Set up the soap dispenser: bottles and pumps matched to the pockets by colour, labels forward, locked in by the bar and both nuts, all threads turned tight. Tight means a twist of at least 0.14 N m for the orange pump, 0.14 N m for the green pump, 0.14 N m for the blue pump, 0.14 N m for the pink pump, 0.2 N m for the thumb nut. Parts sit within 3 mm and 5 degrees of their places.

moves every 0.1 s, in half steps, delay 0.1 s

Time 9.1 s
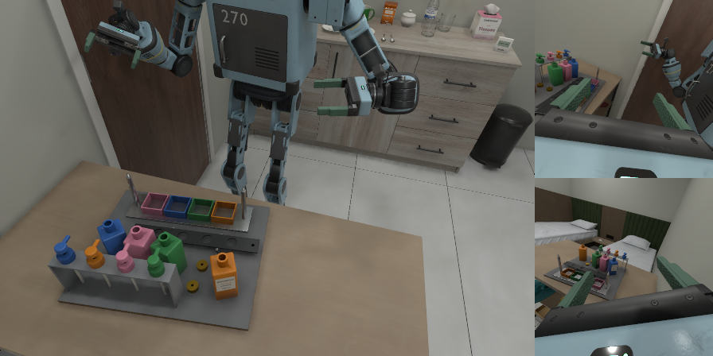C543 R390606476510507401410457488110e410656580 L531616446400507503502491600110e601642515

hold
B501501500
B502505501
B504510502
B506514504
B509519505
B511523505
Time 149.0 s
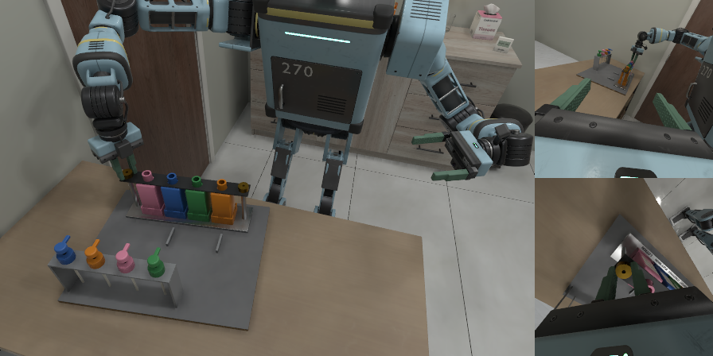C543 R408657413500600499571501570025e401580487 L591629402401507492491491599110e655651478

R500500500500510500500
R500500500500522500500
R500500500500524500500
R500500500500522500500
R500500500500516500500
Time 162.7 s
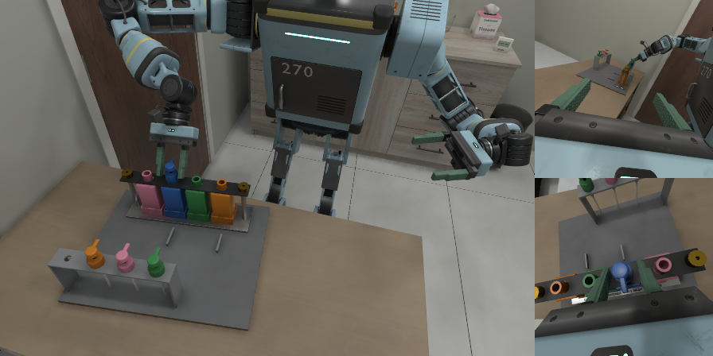C543 R437653407490577437401499516046e397585498 L591629402401507492491491599110e655651478

R502498501525482502500
R501500502530480503500
R501500502532478502500
R501500502532478502500
R501500502532480504500
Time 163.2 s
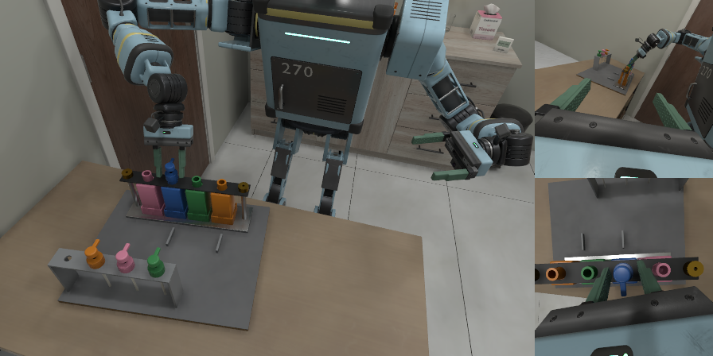C543 R438653407498591458400496497046e399579492 L591629402401507492491491599110e655651478

R501500504532480504500
R501500502530478503500e519480460
R499500502530478503500
R499502502530480503500
R499504504528482503500
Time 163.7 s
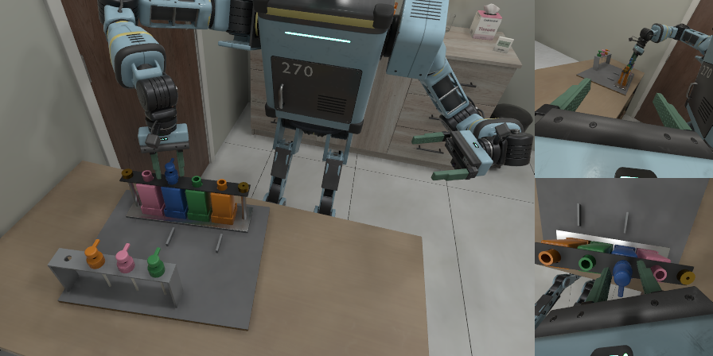C543 R438653408500599486403497475046e404574482 L591629402401507492491491599110e655651478

R499500502519486503500
R500500500513492501500
hold
hold
hold
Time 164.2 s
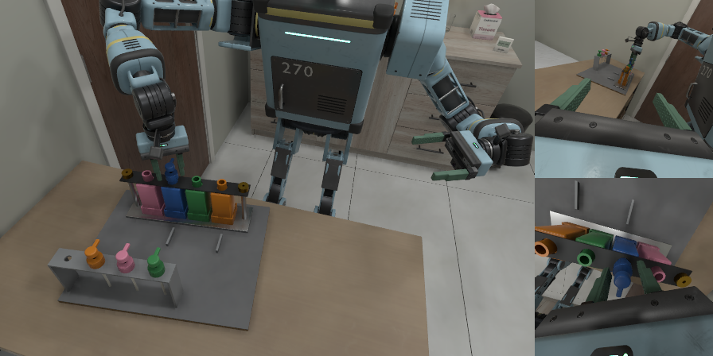C543 R438653408500600500406500467046e407574475 L591629402401507492491491599110e655651478

hold
hold
R501500502
R503502503500500500476
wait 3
R500500500500504500500
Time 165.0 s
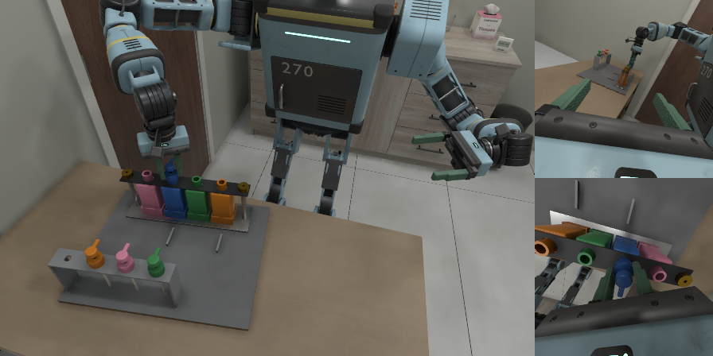C543 R438653409500600499406500467031e407574475 L591629402401507492491491599110e655651478

R500500500500524500500
R500500500500550500500
R500500500500574500500e503490497
R500500500500592500500
R500500500500598500500
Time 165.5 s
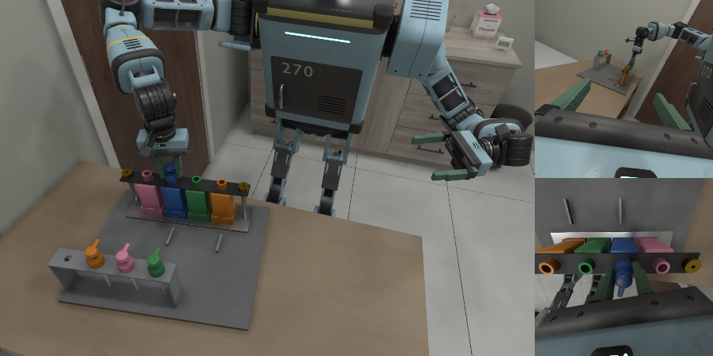C543 R438653409500600499400500501031e407573475 L591629402401507492491491599110e655651478

R500500500498598501500
R500500500498598501500e504488499
R500502500500600500500
R500502500500600500500e496514501
R500502500500600500500
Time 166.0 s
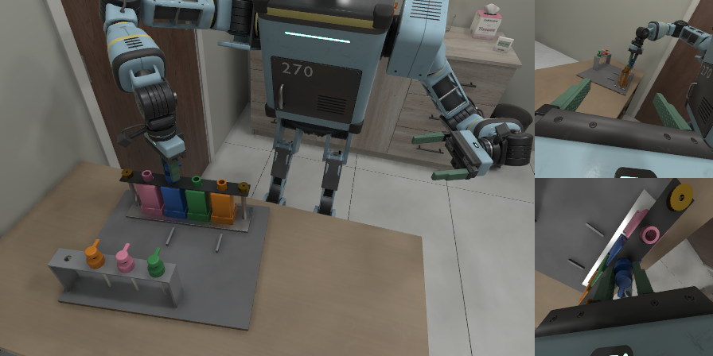C543 R438653409500600499442501581031e408571474 L591629402401507492491491599110e655651478

R498500501500600500500
R498500501500598500500
R500502500500598500500e503492497
R500502500500598500500
R498502501500584500500
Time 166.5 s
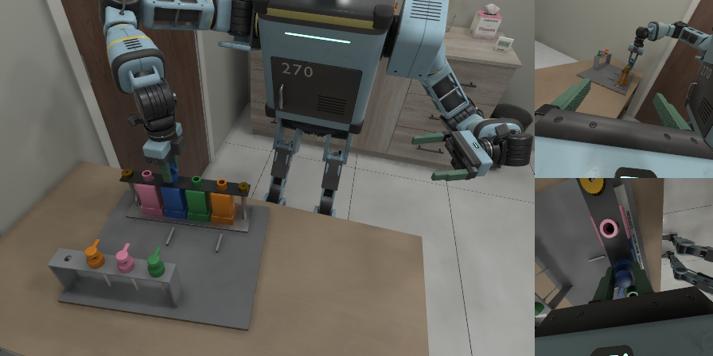C543 R438653409500600499531501595031e408572475 L591629402401507492491491599110e655651478

R498500501500564500500
R498500501500536500500
hold
R500500500501502502500
hold
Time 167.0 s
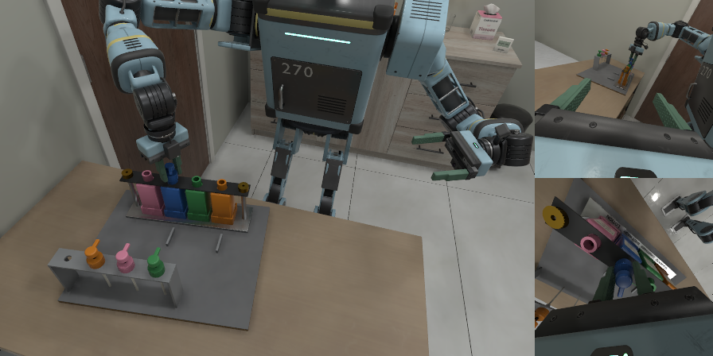C543 R438653409500600499572500570031e408572475 L591629402401507492491491599110e655651478

hold
R498500501500500500537
hold
hold
hold
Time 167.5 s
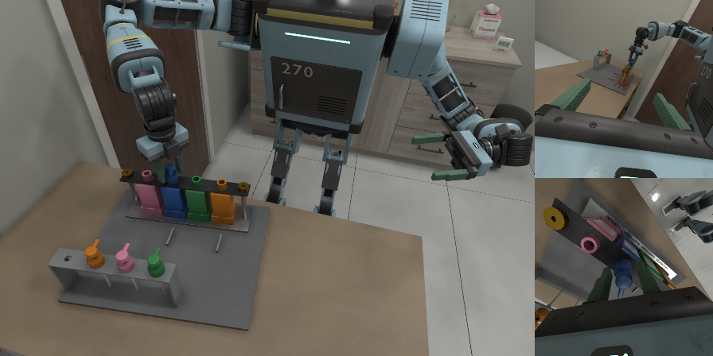C543 R438653409500600499572500569051e408572474 L591629402401507492491491599110e655651478

hold
hold
R500500500500494500500
R500500500500472500500e502494499
R500500500500446500500
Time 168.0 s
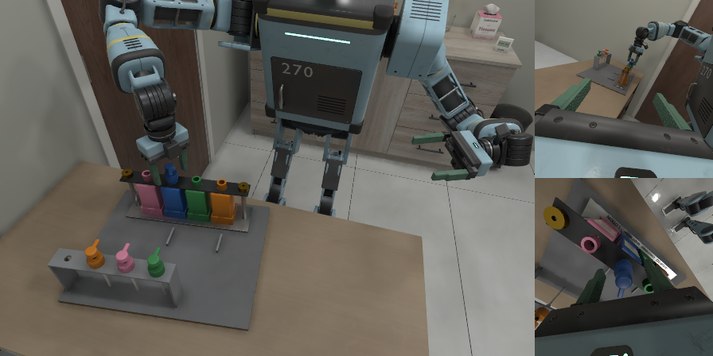C543 R438653409500600499571501570068e408572474 L591629402401507492491491599110e655651478

R502500499500420500500
R500502500500400500500
R500500500500392500500
R500500500500392500500e498506501
R500500500500392500500
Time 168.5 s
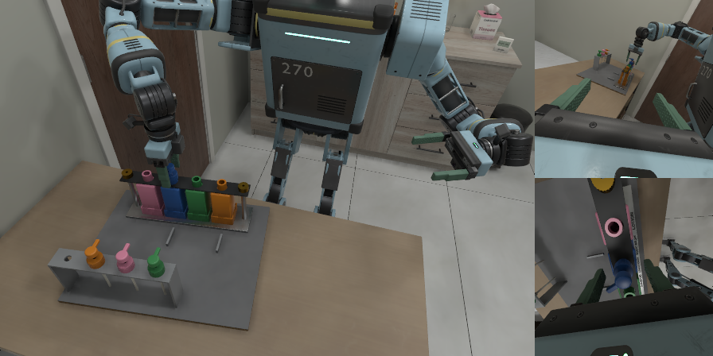C543 R438653409500600499501501600068e407573475 L591629402401507492491491599110e655651478

R500500500500392500500
R500500500500394500500e500502500
R500502500500392500500
R502500499500390500500
R501502502501392502500
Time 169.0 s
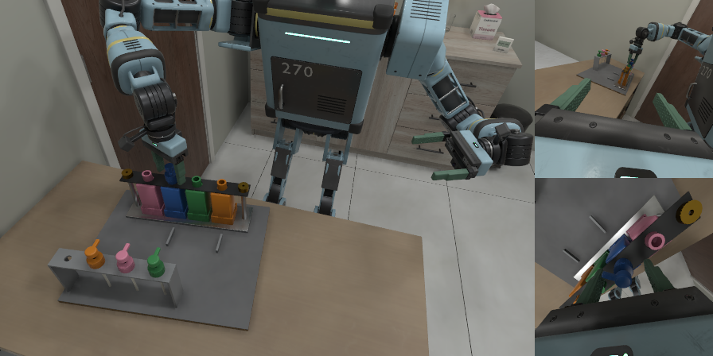C543 R438653408500600499415500553068e407575475 L591629402401507492491491599110e655651478

R500498500498392501500e499500502
R500500500500392500500
R500500500500390500500
R498500501500392500500
R500500500500392500500e500502500
